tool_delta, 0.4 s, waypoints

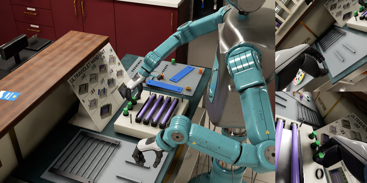R -37 984 1389, -2 100 -1, -93 -2 -38, 12, tips 14 33 123, 23 59 124, 7 61 124. L 22 867 834, 0 100 0, 94 0 -34, 30, tips 15 -24 124, 23 -69 125, 7 -70 125. Base. Camera 1070, -1 56 83, 100 2 0

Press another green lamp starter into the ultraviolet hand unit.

R500499495502500500488t503519494i498492497m499491496 L500498500500500500499t500499500i500500500m500500500
